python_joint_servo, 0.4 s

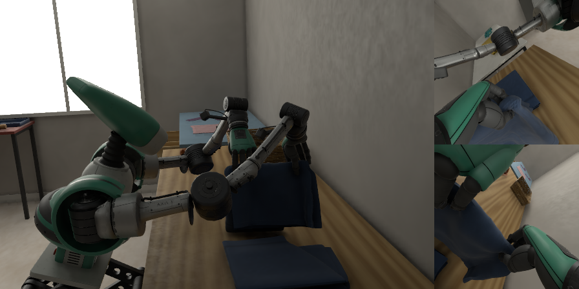R joints 113 5 -50 49 85 -88 -54, 672 27 1004, 28 -1 -96, -4 100 -2, 0, tips 20 40 123, 24 57 127, 2 53 126, -13 48 122, -28 49 109. L joints 100 25 -41 97 98 -100 -16, 487 21 1006, 0 1 -100, -3 100 1, 5, tips 18 -37 124, 24 -58 126, 4 -56 125, -13 -52 122, -27 -52 110. Torso joints 101. Base. Camera 356 -1159 1393, 6 97 -24, 100 -7 -4
right.servo_j([1.975, 0.095, -0.879, 0.860, 1.477, -1.544, -0.947])
right.gripper.move(0.000)
right.move_thumb(0.020, 0.040, 0.123)
right.move_index(0.024, 0.057, 0.127)
right.move_middle(0.002, 0.053, 0.126)
right.move_ring(-0.013, 0.048, 0.122)
right.move_little(-0.028, 0.049, 0.109)
left.servo_j([1.742, 0.439, -0.724, 1.693, 1.714, -1.749, -0.279])
left.gripper.move(0.005)
left.move_thumb(0.018, -0.037, 0.124)
left.move_index(0.024, -0.058, 0.126)
left.move_middle(0.004, -0.056, 0.125)
left.move_ring(-0.013, -0.052, 0.122)
left.move_little(-0.027, -0.052, 0.110)
torso.move(0.101)
base.move(0.000, 0.000, 0.000)

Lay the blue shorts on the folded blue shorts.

right.servo_j([1.979, 0.087, -0.882, 0.853, 1.474, -1.543, -0.947])
right.move_thumb(0.019, 0.071, 0.107)
right.move_index(0.019, 0.035, 0.117)
right.move_middle(0.004, 0.042, 0.121)
right.move_ring(-0.013, 0.047, 0.122)
left.servo_j([1.738, 0.446, -0.719, 1.697, 1.718, -1.750, -0.281])
left.gripper.move(0.000)
left.move_thumb(0.019, -0.068, 0.108)
left.move_index(0.020, -0.038, 0.117)
left.move_middle(0.004, -0.046, 0.121)
left.move_ring(-0.011, -0.046, 0.119)
base.move(-0.001, -0.039, 0.000)
